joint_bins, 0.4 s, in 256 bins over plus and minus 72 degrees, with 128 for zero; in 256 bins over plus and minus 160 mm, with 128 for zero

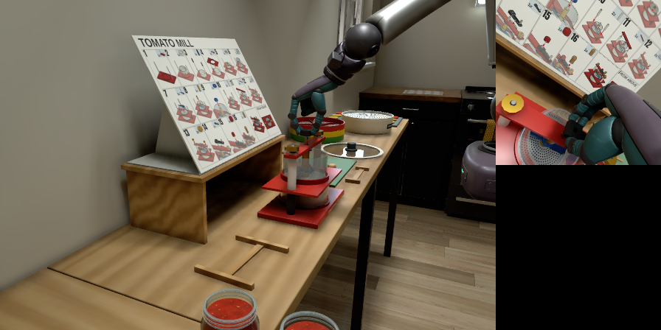R joints 1 17 34 110 -55 35 72, 508 191 201, 1 0 -100, 100 -4 1, 19, tips 15 29 124, 25 62 126, 7 63 126, -10 43 56, -22 42 51. Torso joints 707. Base. Camera 195 1102 395, 44 -85 -29, -89 -46 0

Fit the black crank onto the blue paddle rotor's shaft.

127 130 126 129 124 126 131 10 128 128 128 128 128 128 128 128 128 128 128 128 128 128 128 128 128 128 128
